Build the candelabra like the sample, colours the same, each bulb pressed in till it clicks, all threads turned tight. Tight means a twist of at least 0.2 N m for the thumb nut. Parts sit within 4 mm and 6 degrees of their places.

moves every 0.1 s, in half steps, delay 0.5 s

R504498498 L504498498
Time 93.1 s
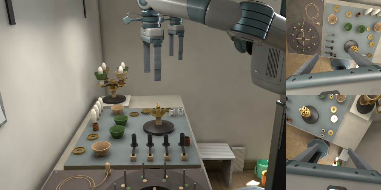C519 R544566596500600500477500597128e596473659 L507562479500600500477500597128e577512434

hold
R502496500
R502496504500502502500
R501494506500504502500
R501492510500506502500
R501488514498508502500
R500486518498510504500
R500484522498512504500
R498482526499514506500
R499480530497516506500e528502518
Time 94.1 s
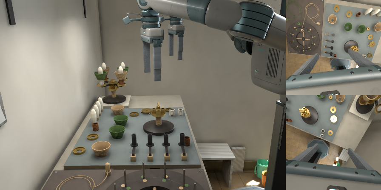C519 R544566596500600500478500598128e596473660 L507562479500600500477500597128e577512434

R499480532497518506500
R499478536497520506500
R501478538497522506500
R502478542495524507500
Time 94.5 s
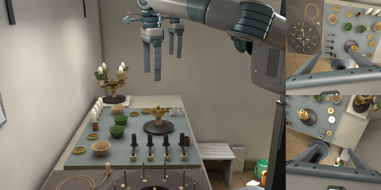C519 R544564600498600499484501599128e599474662 L507562479500600500477500597128e577512434

R502478544495524509500
R502476546493526509500e543516532
R504478546493526509500
R504478548491528507500
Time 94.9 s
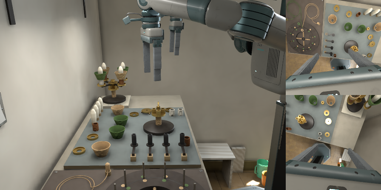C519 R543561605494600497493502600128e604475666 L507562479500600500477500597128e577512434

R506480548491528507500
R506482550489530507500
R506484550489530507500
R506486548486530505500
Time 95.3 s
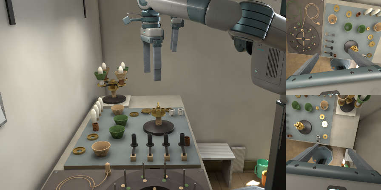C519 R543557613489599494509507599128e614478674 L507562479500600500477500597128e577512434

R508488545486530505500
R508490543484532505500
R510494541484532505500e537552537
R510496539482530504500e533558537
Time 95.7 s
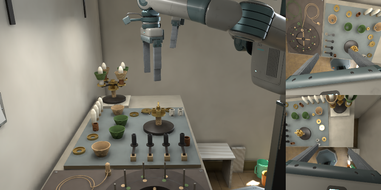C519 R543555620485598490522513597128e619482679 L507562479500600500477500597128e577512434

R507500535482530504500e527564538
R505502532480528502500e523566536
R504506526480528502500e517572535
R502508522480526500500e513570531
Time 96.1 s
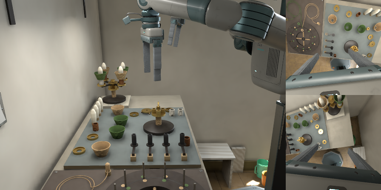C519 R544553627480597485537522590128e627489685 L507562479500600500477500597128e577512434

R501508516480526500500e507574530
R499510512480524500500e500574526
R497510506480522500500e494576525
R494510501480522498500e486576521
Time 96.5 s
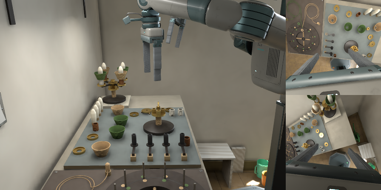C519 R544554633475594479551532580128e633499691 L507562479500600500477500597128e577512434

R491510495480520498500e480576518
R487510487480518498500e471574515
R484508481480516496500e465576513
R484504477482516496500e459572510
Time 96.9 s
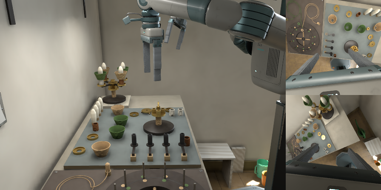C519 R544555636471592472561540568128e635511696 L507562479500600500477500597128e577512434

R482502474482514496500e454568506
R481500468484512495500e452558502
R479496464486510495500e444554499
R478494460488510495500e439546495
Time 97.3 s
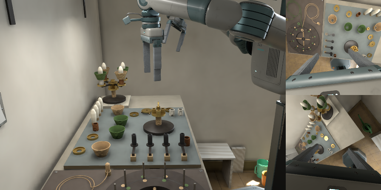C519 R542557636469588464568547556128e634522700 L507562479500600500477500597128e577512434

R476490458488510497500e439540493
R476486456490510497500e439532491
R478482454492508497500e437524488
R478478452494508497500
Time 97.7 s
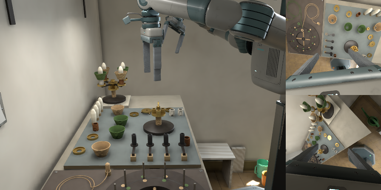C519 R539558632468585458573550546128e628533701 L507562479500600500477500597128e577512434

R478474452494506497500
R480472452496506498500e436506480
R480470452496506498500e440496479 Le497500506
R482466453498508500500e442488477
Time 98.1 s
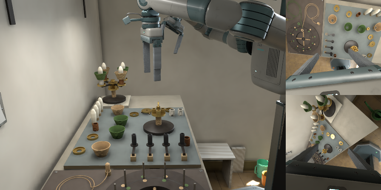C519 R535557626468583454577551538128e620539700 L507562479500600500477500597128e577512434

R484462453500508500500e442480475
R484456453502508500500e439472473
R486458455502508500500e448466475
R486458459502508502500e454466476
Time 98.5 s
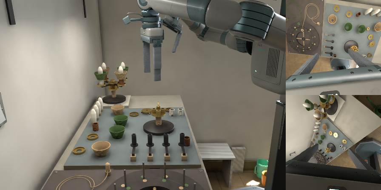C519 R531553618468582453579551534128e610541697 L507562479500600500477500597128e578512434

R489458463504508502500e458460476
R491456467504510502500e462462477
R493456468506510503500e464456475
R495456470506510503500e470454477
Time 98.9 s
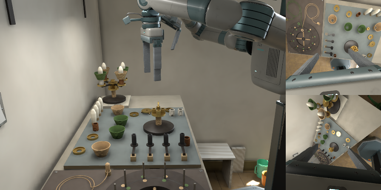C519 R528548612466582454581550531128e601539694 L507562479500600500477500597128e578512434

R495454472507510505500e472454476
R498454476507510505500e476456478
R498456478507512505500e480456480
R498458482507512505500e484454479
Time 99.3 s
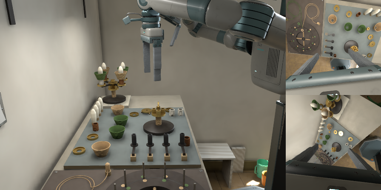C519 R526542606464583457582550528128e594533690 L507562479500600500477500597128e578512434

R499458484507512505500e488450479
R501458486505510506500e492454481
R503460488505510506500e494456482
R503462490505510506500e495462484
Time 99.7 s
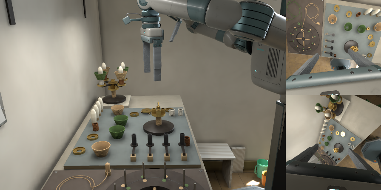C519 R524535602460583463582551525128e590526687 L507562479500600500477500597128e578512434

R503464492505510506500e497460484
R503468492504510504500e497462484
R503470494504510504500e499466486
R504472496504508504500e501468486
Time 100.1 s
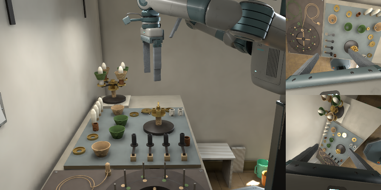C519 R524529600455583468582552521128e589519684 L507562479500600500477500597128e578512434

R506474495505508506500e501472488
R506476495e501476490
R506478497502506504500e501478492
R504482498502506504500
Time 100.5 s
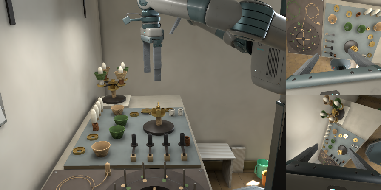C519 R524524599452583472582554518128e588513682 L507562479500600500477500597128e578512434

R504486498
R504488498
hold
hold
